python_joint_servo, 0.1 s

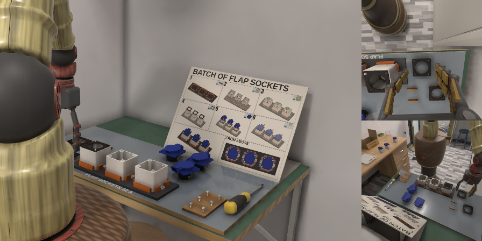R joints -44 38 28 71 0 42 43, 516 470 63, 0 0 -100, -1 100 0, 79. Torso joints 279. Camera -309 -507 559, 79 53 -31, 57 -82 5
arm.servo_j([-0.766, 0.659, 0.494, 1.243, 0.005, 0.740, 0.751])
arm.gripper.move(0.079)
torso.move(0.279)

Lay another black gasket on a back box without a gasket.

arm.servo_j([-0.765, 0.676, 0.500, 1.234, 0.005, 0.726, 0.750])
